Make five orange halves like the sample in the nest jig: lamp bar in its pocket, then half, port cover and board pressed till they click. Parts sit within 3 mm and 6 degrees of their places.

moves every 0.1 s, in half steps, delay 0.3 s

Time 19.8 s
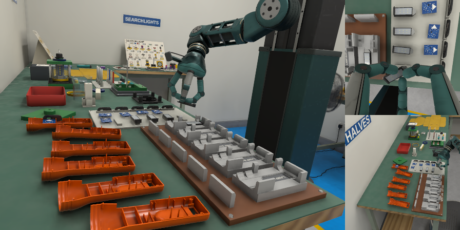C515 R507541438478595480503522598016t500481637i508505632m483510636e566471422

R519502417514446500500m506496496
R521502415514446508500m507496496
R523500407512440504500t500506497i499500500m507495495
R525500405512440500500m508495495
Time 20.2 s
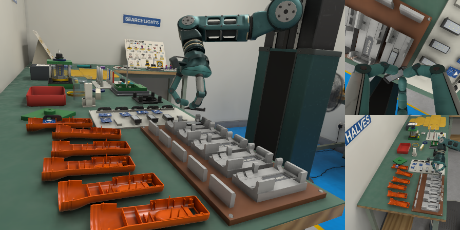C515 R512541418498599488461510591017t500481636i510506633m483510637e571471434

R518502423508454496500
R510504452504470494500
R503504478500486496500m507495495
Rt500505497i501501501m506496496
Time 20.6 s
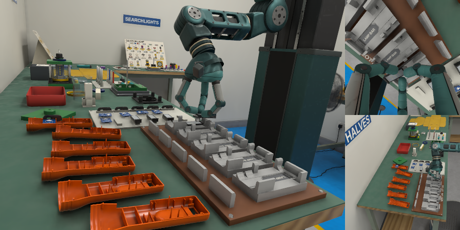C515 R518541400497600498426499567017t500481637i510506633m483510637e563473444

Rm506496496
Rt500504497i502501501m505496497
R500504500
R498518500498502504500
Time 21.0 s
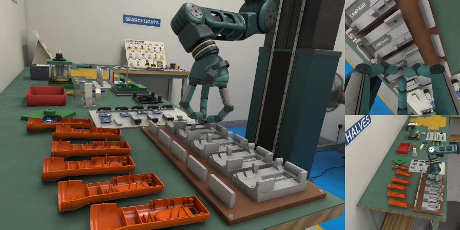C515 R519542393500600500417500556017t500481637i509505633m483510637e557474442

R498532500496506508500t500505497i500500499m506496496
R500534500i498499499m507495495
R502528500498502504500t500506497m508495495
R502518500t500506496i498499499m508494494
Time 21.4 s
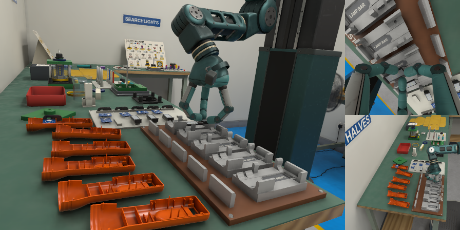C515 R519543393499600499418499557018t500481636i511506634m483510637e557473442

R502510502500500498500m508494494
R500506500502500494500m507495495
R498504500504500492500t500505497i501501500m507495495
R500502500504500494500i501501501m506495496
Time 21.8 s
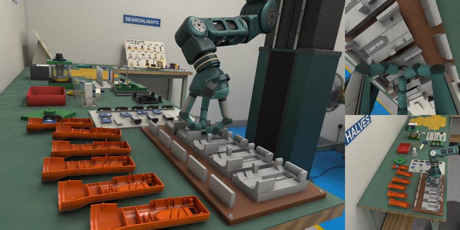C515 R519549393495600498419497559017t500481637i510506633m483510637e558473443

R500500500
Rm506495496
hold
Rt500504498m505496497
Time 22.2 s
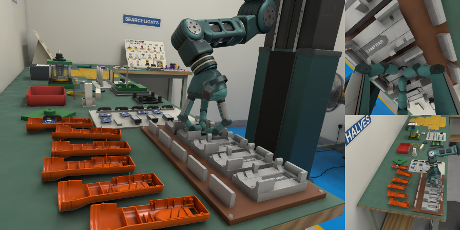C515 R519550393500600500419500559017t500481637i510506632m483510637e556474441

Rt500501499m502499499
Rt500499500m499500500
Rt500498500i501501500m499501500
Rt500498500i502501500m498501500
Rt500495500i508505501m495503500
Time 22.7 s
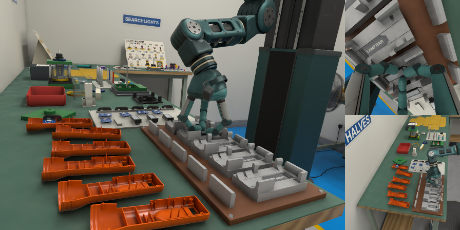C515 R519550393500600500419500559017t500481637i510506633m483510637e556474441

Rt500494500i510506503m495503500
Ri509505503
Ri506503502
hold
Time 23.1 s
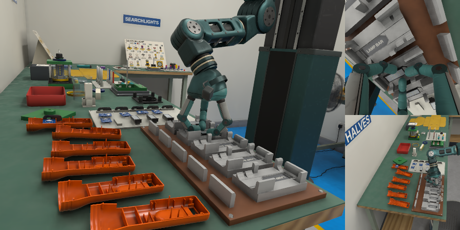C515 R519550393500600500419500559026t500477637i515508634m480512637e556474441

hold
hold
R500496500
R500480500
R496464502500502500500
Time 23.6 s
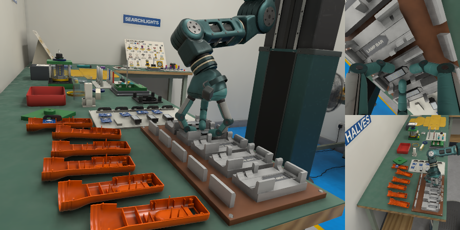C515 R519550393500600500419500559036t500473637i522513636m477513637e556474441

R480458515500520500500
R459462529500540500500
R441478540500558500500
R432494548500568500500
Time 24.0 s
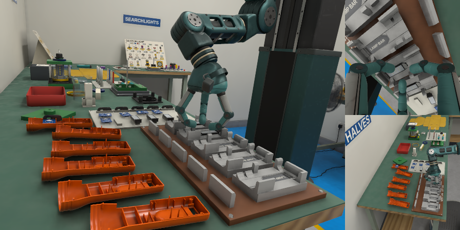C515 R518545394500600500421500561036t500473637i522513636m477513637e557474442

R426500550500574500500
R424500553502574500500
R424500553502574500500
R424500553502576502500
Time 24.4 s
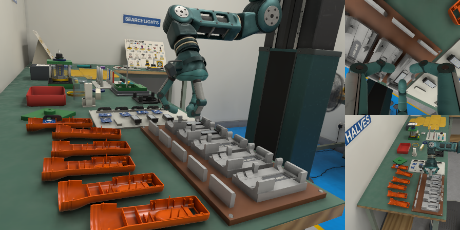C515 R506541403500600499454501589036t500473637i522513636m477513637e559473440

R424500553502576502500
R428500550502572502500
R433500544502564502500
R445500538502554500500
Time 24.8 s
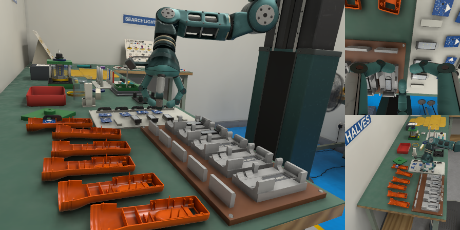C515 R491541413501600499502501600036t500473637i522513636m477513637e556474437

R461500525500538502500
R476500515500522502500
R490500506502510502500
hold
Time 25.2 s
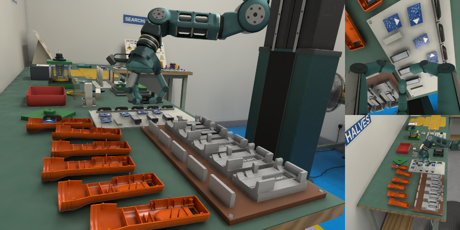C515 R476541423501600500551500586036t500473637i522513636m477513637e551474437

R502500500500500500500
hold
hold
R490526500t500503500i499499501m502499500
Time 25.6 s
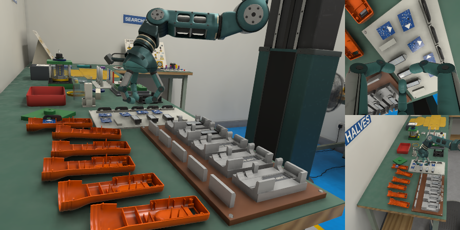C515 R474541425500600500557500582036t500473637i522513636m477513637e550474437

R482550503t500503499i498499499m503498498
R484552503t500502500i499499500m502499500
R488540502t500502499i497498499m503498499
R494528500t500501500i500500501m500500501
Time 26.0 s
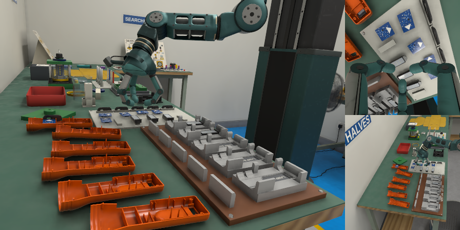C515 R473545425500600500557500582034t500475637i522513637m478513637e549474437

R498516500
Rt500499500
hold
hold
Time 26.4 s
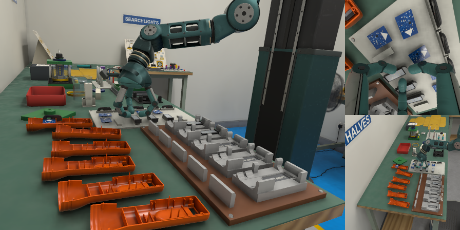C515 R471553425500600500557500582030t500477636i520512636m480512636e544474437

Rt500505501i495497500m505497500
hold
Rt500505500
Rt500500499i498499499m502499499
Rt500502498i496498497m504497497
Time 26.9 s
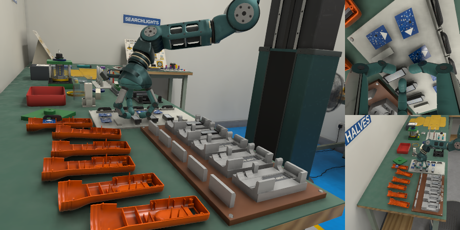C515 R471553425500600500557500582030t500477636i520512637m480511637e543474437

Rt500505496i493496495m508496494
Rt500506496i492496495m509495494
hold
R500490500t500507496
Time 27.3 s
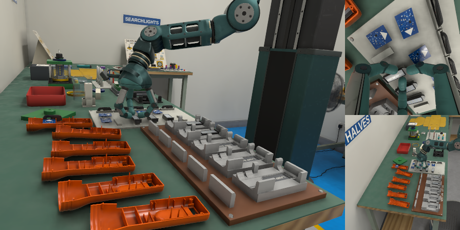C515 R471553425500600500557500582021t500480636i515509636m484510637e543474437

R500472500m509494494
R510454492500492500500
R525442477500480500500
R549452456500460500500i500500501m508495495
